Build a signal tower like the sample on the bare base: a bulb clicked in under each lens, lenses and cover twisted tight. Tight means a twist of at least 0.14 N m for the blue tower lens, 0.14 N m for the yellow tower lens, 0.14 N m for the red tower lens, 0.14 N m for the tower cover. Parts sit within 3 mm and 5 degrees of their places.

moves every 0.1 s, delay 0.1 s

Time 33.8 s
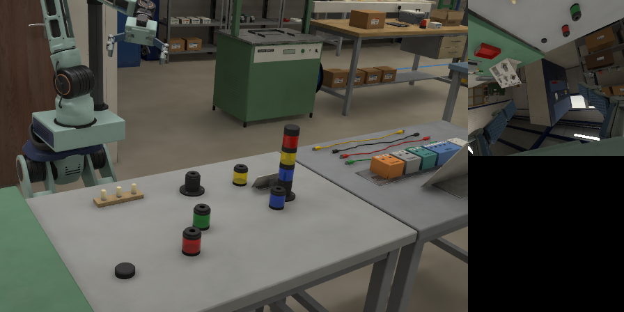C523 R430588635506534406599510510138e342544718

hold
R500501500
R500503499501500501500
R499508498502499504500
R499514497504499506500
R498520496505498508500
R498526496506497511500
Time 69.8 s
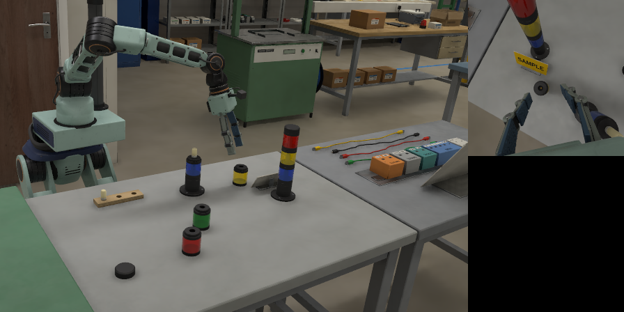C523 R512664661533594490471500404072e409580640

R509518504500497498500
R503510501500498499500
R500504500
hold
hold
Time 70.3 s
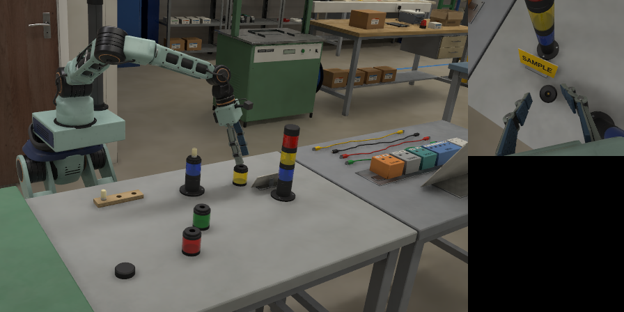C523 R516671663535593491475500403072e411582640

R500507499500500500496
R500514499
R500519499
R500520500
R499522500
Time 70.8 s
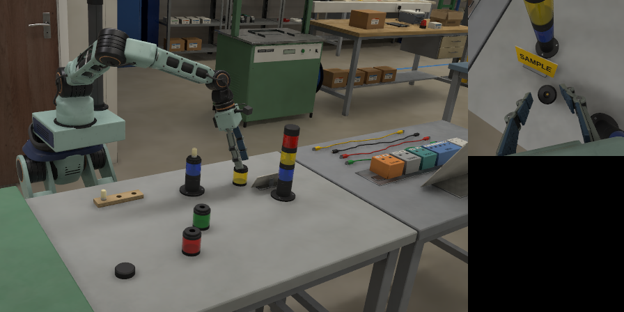C523 R516677662535593491475500403068e413585639

R500519500e504509497
R500514500e503508497
R500509500e502505498
hold
hold
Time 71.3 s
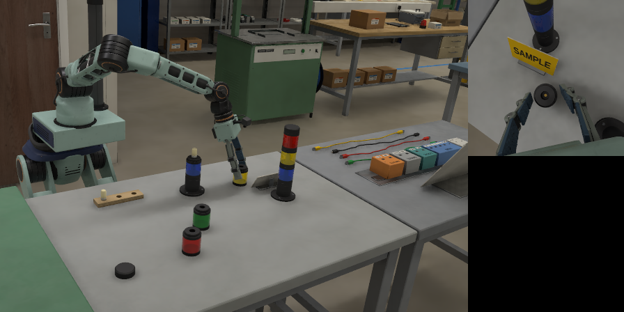C523 R516685663535593491475500403068e415588638

R500500500
R500500500500500500471
hold
hold
hold
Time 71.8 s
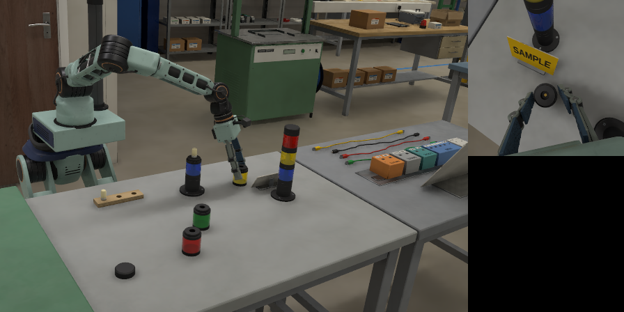C523 R516685663535593491475500403049e415588638

hold
hold
hold
hold
R499491499500498500500
R498481498500495500500
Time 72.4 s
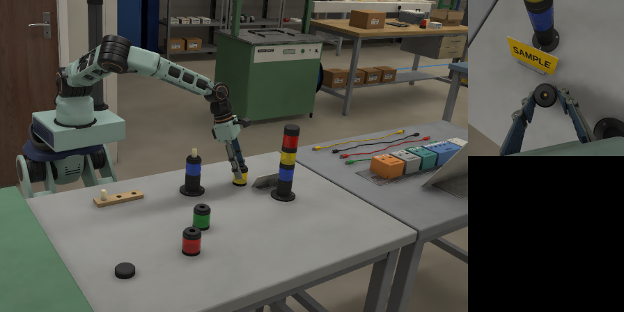C523 R516685663535593491476500403049e414587638

R491470495500492500500
R485463491500491500500e472487490
R477459487500490500500e465487487
R473459484500490500500e461487487
R469460482500490500500e458488488
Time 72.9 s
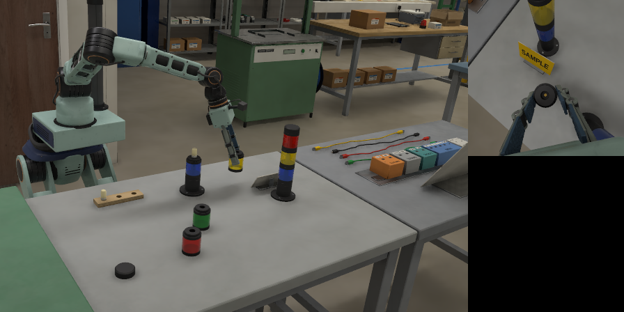C523 R506664657537593497493500400049e398580633

R468462481500491500500e459491490
R466464480500491501500e458494490
R464466479500490501500e459498491
R462470478500490501500e458501491
R461477478500490501500e459505491
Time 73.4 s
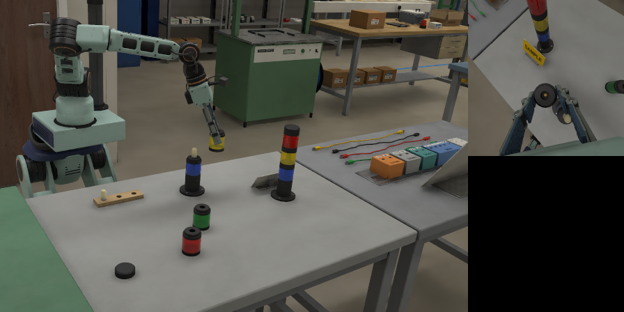C523 R489647648537593503510500400049e374577628

R466495481500490501500e466511489
R475513486500491501500e477517488
R488523492500491500500
R496524497500492500500
R500517500
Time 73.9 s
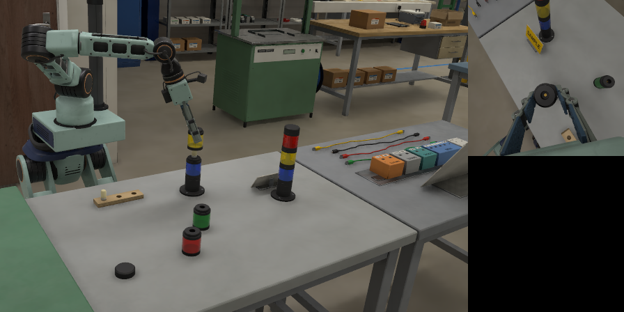C523 R476651640535593511529500404049e363585623

R500508500
R499502500499499500500
hold
hold
hold
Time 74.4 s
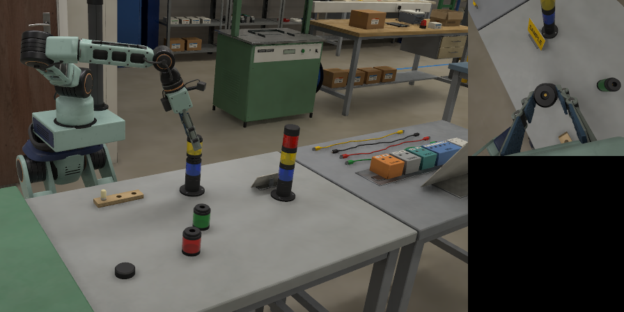C523 R476653641535593510530499405049e364586622

R500501500
R500503500
R500504500
R500504500501501500500
R500504500
R500504500
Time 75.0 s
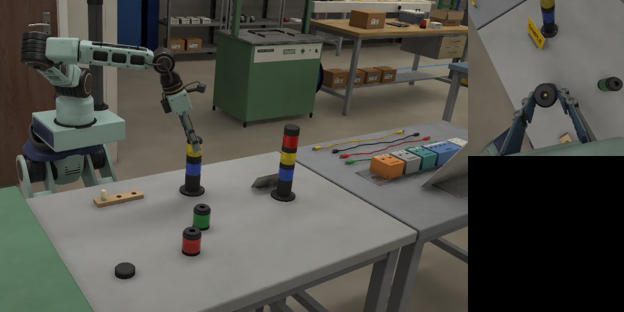C523 R476655641535593511530500404049e364587622

R500504500
R499504500
R499504500
R499503500
hold
hold
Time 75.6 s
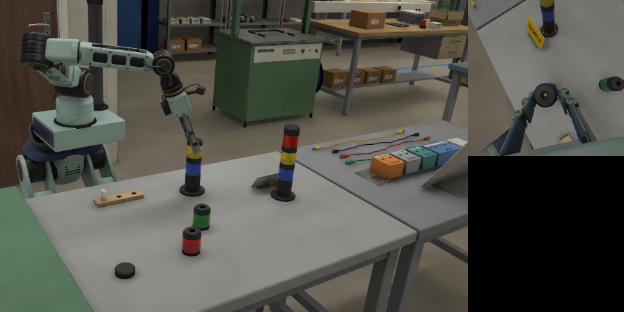C523 R476656641535593511529500404048e364587622

R499502500500505501500
R500502501500512501500e500490506
R500501501500516501500
R500501501500518501500
R500502501500519501500
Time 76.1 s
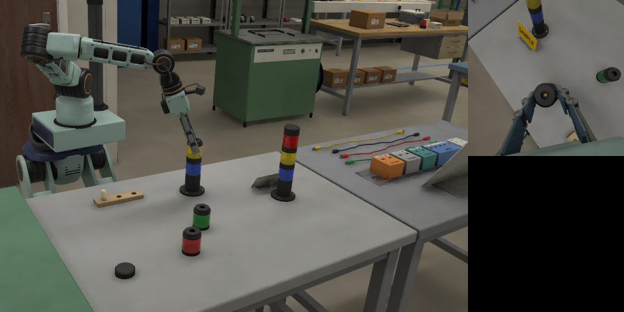C523 R476656641537593501504500400048e364580626

R500502501500519501500
R500502501501519501500e506481514
R500502502501520501500
R500502502501520501500
R500502502501520501500e511484516
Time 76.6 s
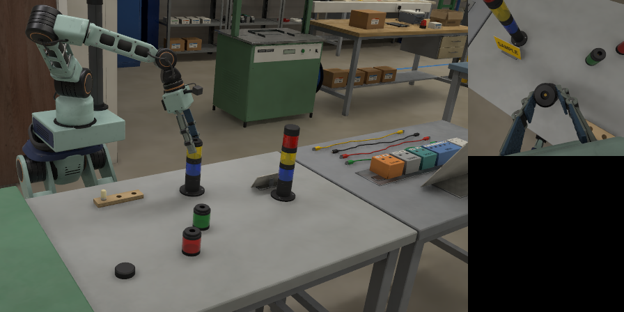C523 R476656641535593489471499404048e367568635

R500502502501519501500
R500502502502519501500
R500502502502520501500
R500503502502520501500
R500503502502519500500e515492512
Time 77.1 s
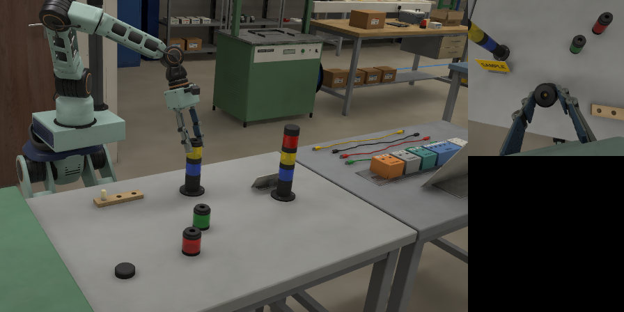C523 R476656641528593476435499424049e374560645

R500503502502519500500
R500503502502520500500
R500503502502519500500
R501504502502520500500e516500506
R500504502502519500500e516502503
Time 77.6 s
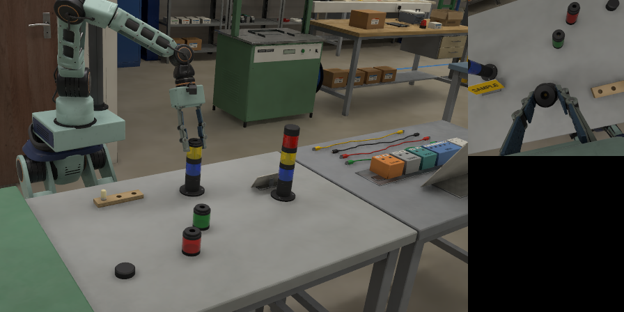C523 R476655641517593467412499452048e383557652

R500504502502517500500
R500504502502515500500
R500504502502511500500
R500504502502507500500
R500504502502504500500
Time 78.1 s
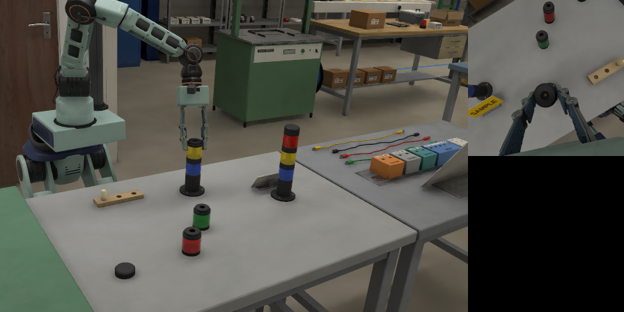C523 R476655641510593464404499471048e389556654

hold
hold
R500500500500500500500
hold
hold
hold
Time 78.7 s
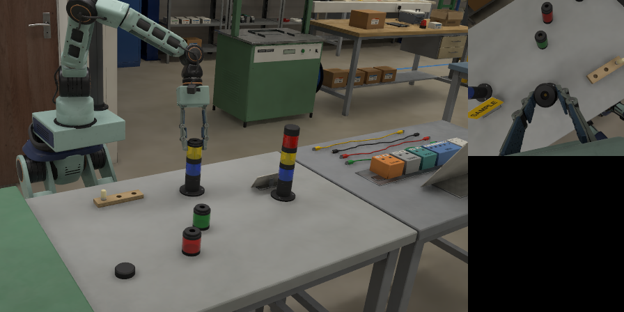C523 R476655641510593464404499471048e389556654

R500500500500500500517
hold
hold
hold
hold
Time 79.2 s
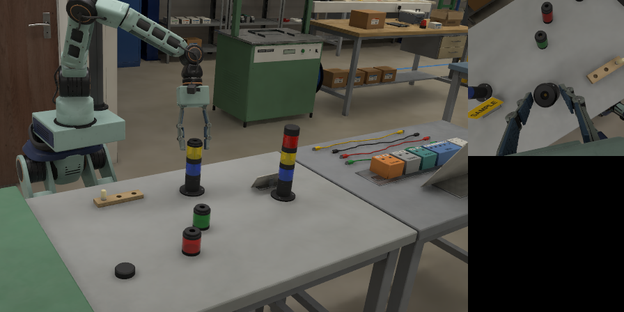C523 R476655641510593464404499471066e389556654

R500495501502500500500
R500487501
R498476500501499500500
R494468498501498500500e483491507
R481472490501498500500e473489508
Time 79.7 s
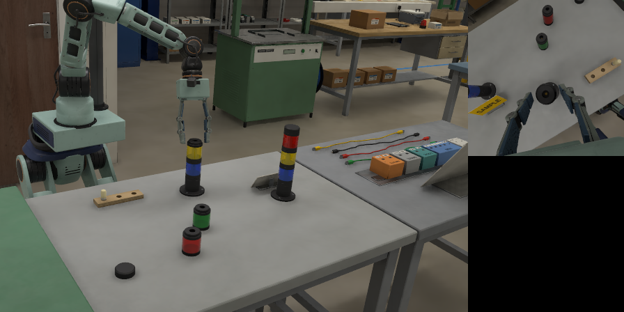C523 R475646642511594466405500470066e384554656

R468482482500498500470e463487510
R459495478500498500500e460489510
R456506477500498501500e460493508
R456513477501498501500e463498504
R457517478501498501500e464501500
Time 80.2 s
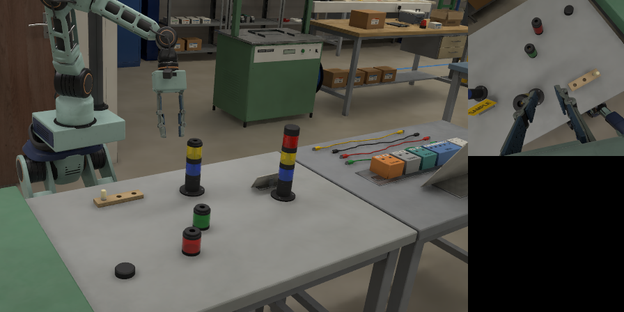C523 R452645629512594468406501465036e363549661

R458519478500497501500e466503498
R459521479500497501500e467506496
R459522479e468508496
R459524479501498500500e470509496
R460526479e472509495
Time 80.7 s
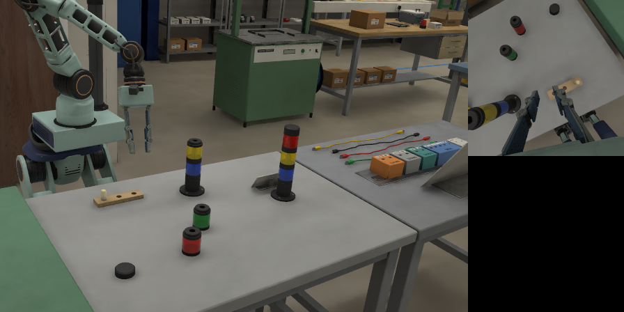C523 R431656619514594470408501461036e344553660

R462527480500498501500e475510495
R464528482500498501500e479511495
R467529484500498501500e481511495
R475526487500498501500e488509494
R484521492500498501500e494507493
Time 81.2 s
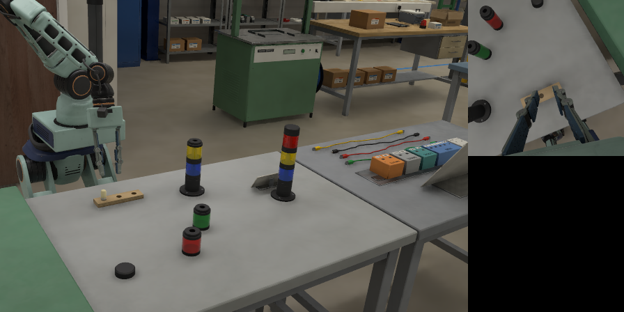C523 R413671610514595471410500457036e333559656

R491514496e498503495
R496507499e501501497
R499502500500500500500e501500499
hold
hold
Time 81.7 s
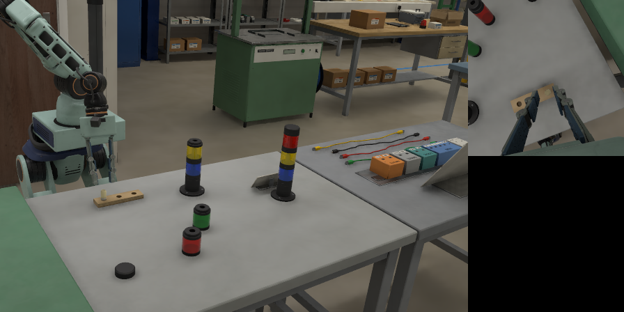C523 R411675609514595471410500456036e332560655

hold
R500505500500500500496
R500511500
R500516500
R500518500
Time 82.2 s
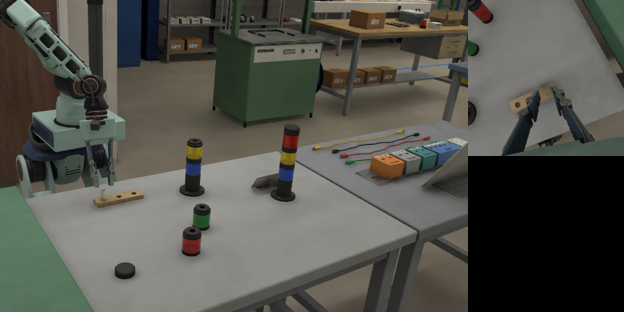C523 R410680609514595471410500456032e334560653

R500518500
R500516501
R500512501e502507491
R500508500
R500504500
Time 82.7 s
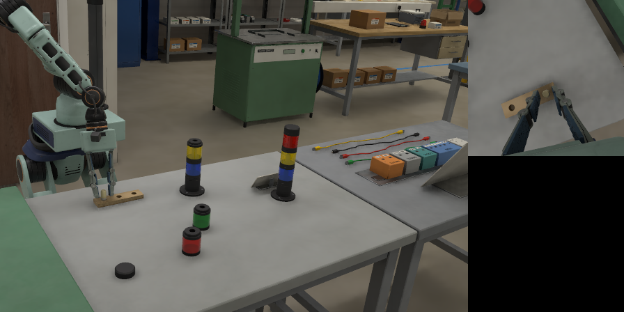C523 R411687609514595471410500456032e336563647

hold
hold
R500500500500500500468
hold
hold
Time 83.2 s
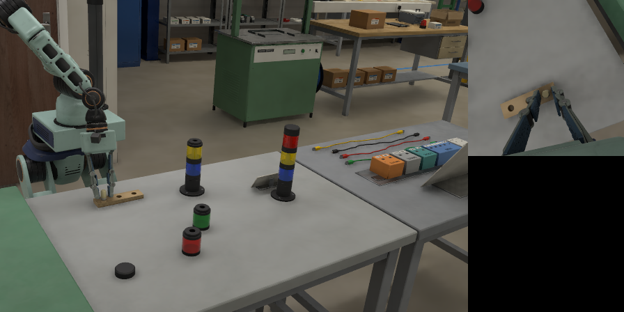C523 R411687609514595471410500456018e337563647

hold
hold
hold
hold
hold
R500491500500498500500
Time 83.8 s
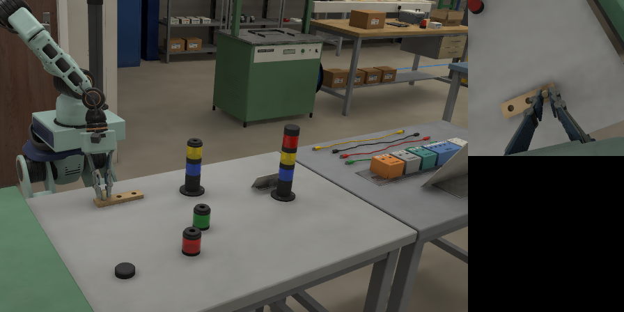C523 R411687609514595471410500456015e337563647

R501482500500495500500
R507473504500493500500
R515469507500492500500e493494512
R525467512500491500500e498496507
R532467515500491500500e503497502
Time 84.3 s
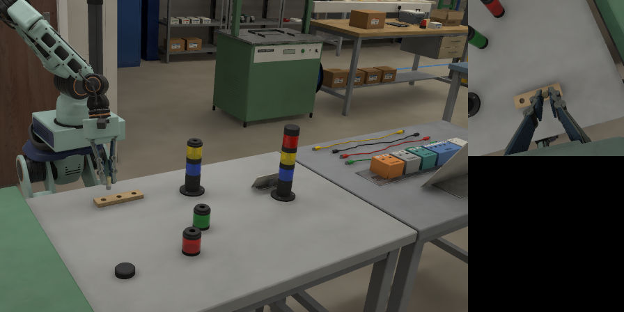C523 R417673612518595473417500445015e334560654

R535469518500491500500e508498498
R536469518500491500500e511498496
R537471519500491500500e514499494
R538472519500491500500
R538473519500491500500
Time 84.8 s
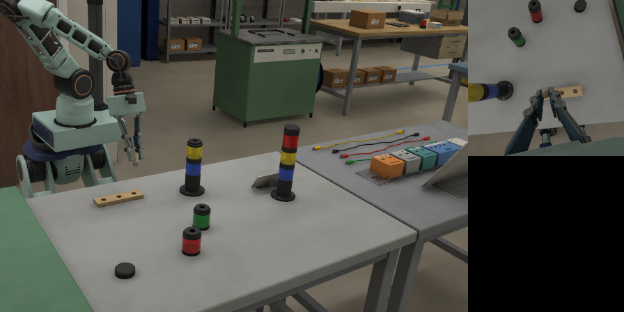C523 R439655623522595476428499430015e341558652

R538473520500491499500
R538475520500491499500
R539476519500491500500e525501491
R540477519501491500500e528502490
R540478520501491499500e529501492
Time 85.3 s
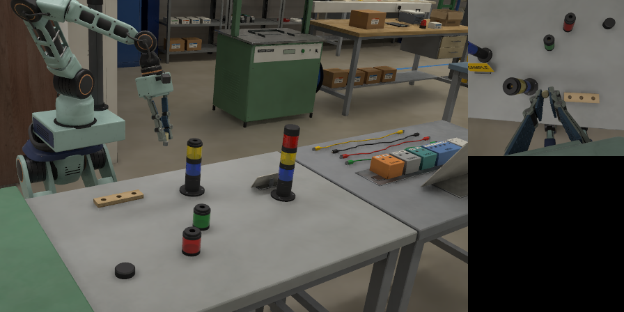C523 R458643632525595481440500420015e354557648

R539481520500491499500e529501494
R537485519499491499500e529503495
R528495514500492499500
R518505509500494500500
R508507504500496499500
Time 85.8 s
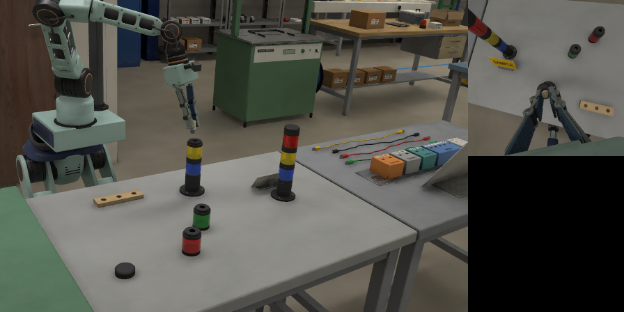C523 R475638641528595485453500412015e368559645

R503504501
hold
R500501500
hold
hold
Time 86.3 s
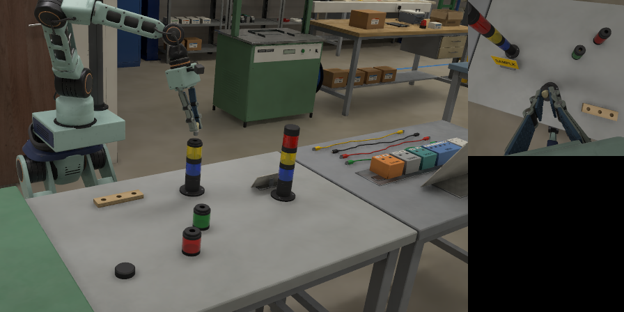C523 R476639641529595485454500411015e369560645

hold
R499502500
R499504500
R499505500
R500505500
R500505500
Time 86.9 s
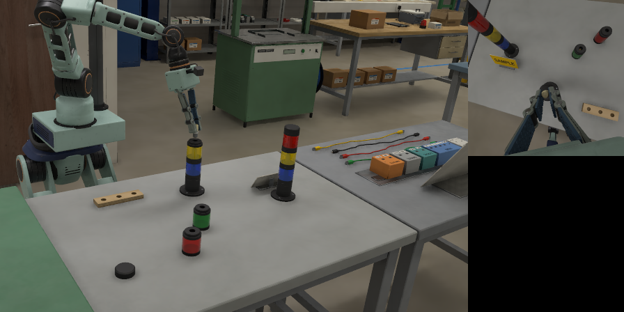C523 R475641641529595485454500411015e369560644

R500505500
R500505500
R500505500
R500505500
R500505501
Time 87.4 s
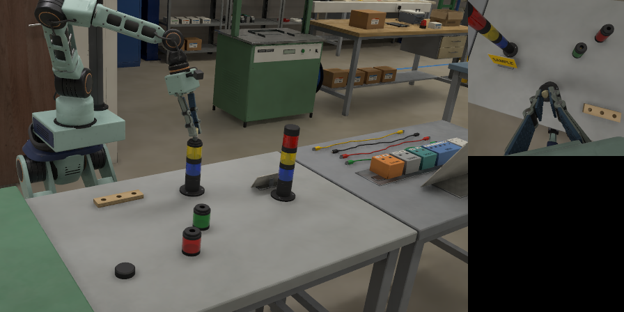C523 R475644641529595485454500411015e369560644

R500505501
R500505500
R500505500
R500505500
hold
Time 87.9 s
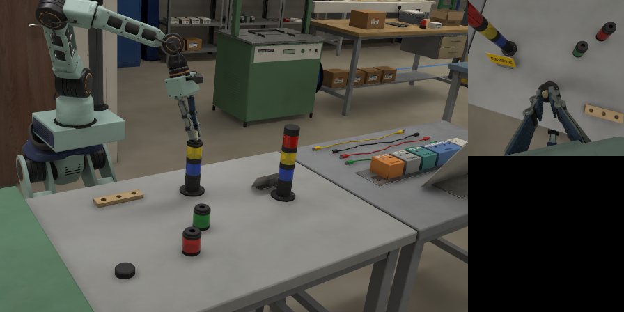C523 R475646641529595485454500411015e370560644

hold
hold
R500500500
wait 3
R499499501
hold
hold
R500500500
hold
hold
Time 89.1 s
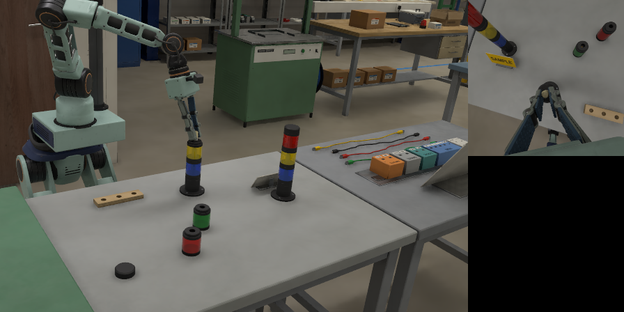C523 R475646641529595485454500411015e370560644

hold
R500500500500500500518
hold
hold
hold
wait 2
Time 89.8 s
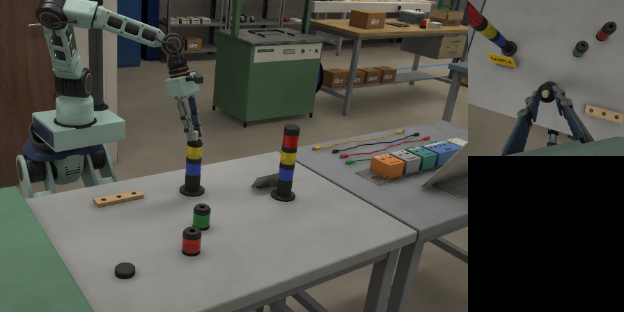C523 R475646641529595485454500411033e370560644

R500496500
R499488500
R500480497500501500500
R501476489499502500500
R502479478499503499500
R503489463500503499500e499509489
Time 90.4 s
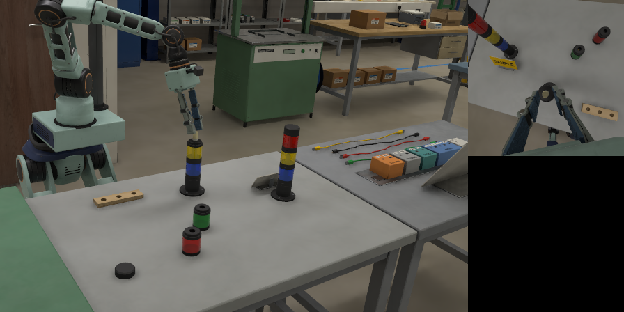C523 R476637638529594484452500412033e368559646

R504501452500503499539e502515482
R505508448499503499500e505517482
R504511450499503499500e506517483
R504514451499503499500e506517483
R505516451499503499500e507518483
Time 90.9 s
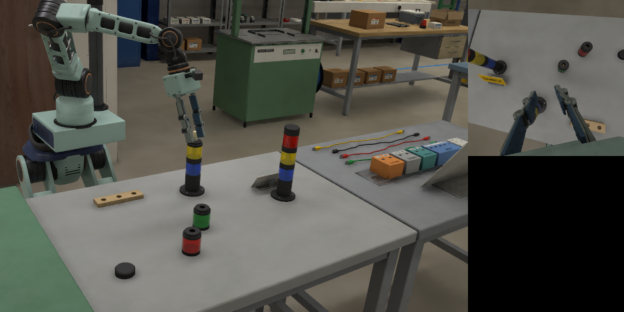C523 R478640610529594482447501415064e370568636

R505517450498503499500e508520483
R504518452498503499500
R504518453499503499500
R504520452499503498500
R504521454498503498500
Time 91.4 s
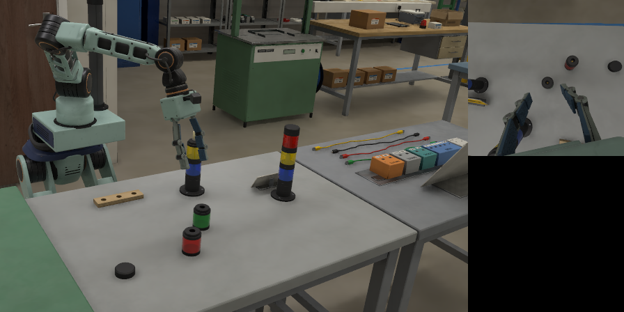C523 R479649586529594480443500418072e376580627

R504522454498503499500e513526486
R504523454498503499500e515529486
R504526455499503499500e516530488
R504525460498503499500
R503524466498503499500
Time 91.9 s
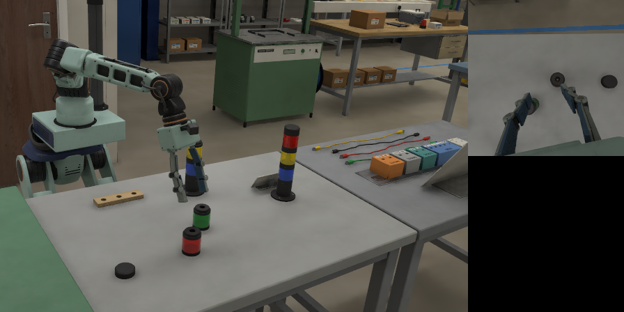C523 R481663560529593478439500421072e385595620

R502522474498503499500
R502517484499502499500
R502510493499501499500
R501504498
R500501500
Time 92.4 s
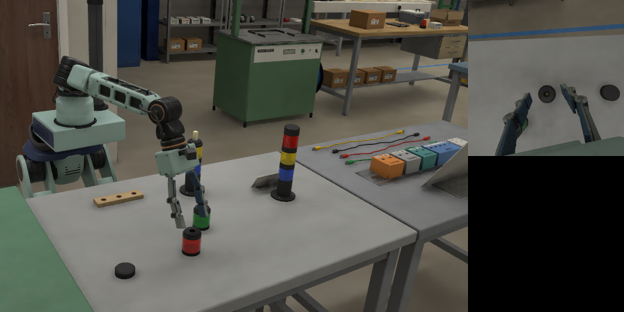C523 R482671552530592476436500423072e388602618

hold
hold
R500506501500501500496
R501513502
R501519502
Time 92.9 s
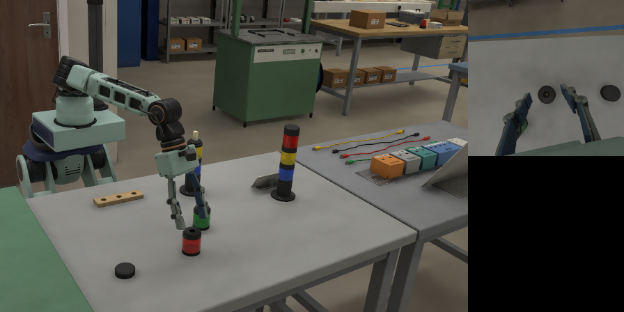C523 R482674553530592475436500423068e388602618

R501520501
R500520500e498512496
R501519500e498511497
R500514500
R500508501
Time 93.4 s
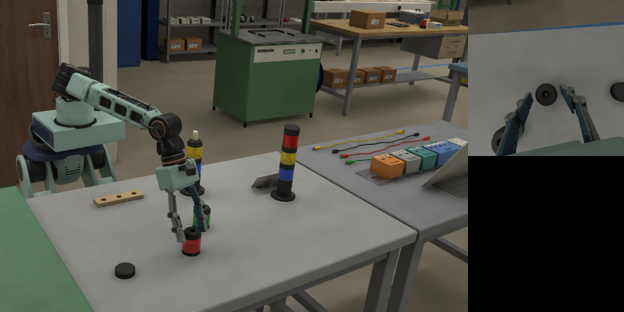C523 R482683553530592475436500423068e388607617

R500504501
R500502500
hold
R500500500500500500471
hold
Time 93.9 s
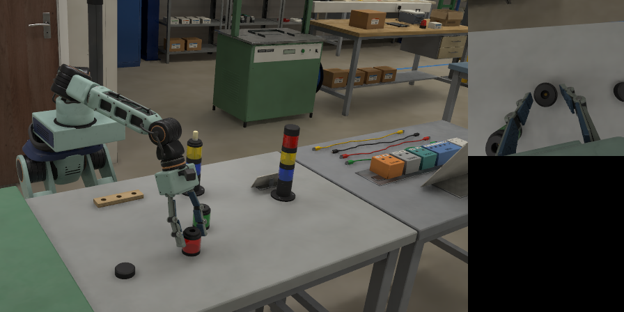C523 R482685553530592475436500423068e388607617

hold
hold
hold
hold
hold
